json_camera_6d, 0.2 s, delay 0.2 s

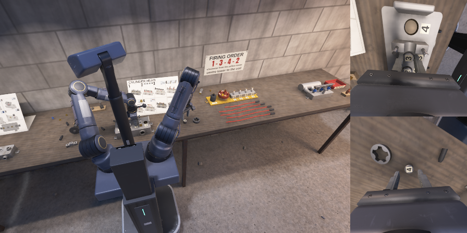R 80 4 1428, 2 74 68, -73 47 -49, 50. L -298 48 1363, 2 74 68, 23 65 -72, 29. Base. Camera 1037, -2 -73 -68
{"right": {"position": [0.080, 0.004, 1.428], "rotation": [0.680, 0.483, -0.551, -0.733, 0.473, -0.489], "gripper": 0.050}, "left": {"position": [-0.298, 0.048, 1.363], "rotation": [0.972, -0.173, 0.160, 0.235, 0.655, -0.718], "gripper": 0.029}, "base": [0.000, 0.000, 0.000]}

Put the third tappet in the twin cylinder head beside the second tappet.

{"right": {"position": [0.080, 0.004, 1.428], "rotation": [0.680, 0.483, -0.551, -0.733, 0.473, -0.489], "gripper": 0.050}, "left": {"position": [-0.298, 0.049, 1.363], "rotation": [0.972, -0.173, 0.161, 0.235, 0.655, -0.718], "gripper": 0.040}, "base": [0.000, 0.000, 0.000]}
